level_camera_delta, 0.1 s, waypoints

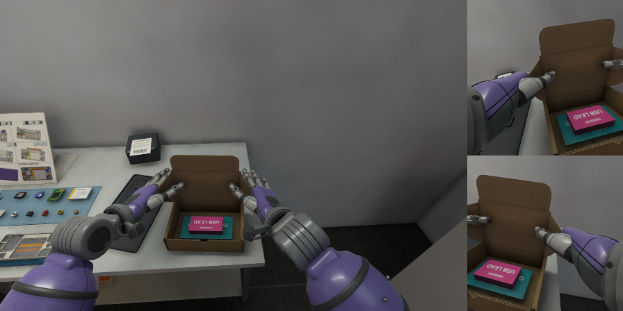R 24 482 340, -44 85 27, 11 -25 96, 49, tips 68 88 86, 34 146 93, 6 157 97, -23 148 93. L -161 483 345, 45 85 26, 7 25 -96, 48, tips 68 -88 87, 34 -146 94, 6 -157 97, -23 -148 93. Base. Camera 549, 0 65 76, 100 0 0

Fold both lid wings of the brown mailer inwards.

R484498498507524499501t501499501i500500500m500500500r500500500 L515499496506476501501t500501501i500500500r500500500 B500500500
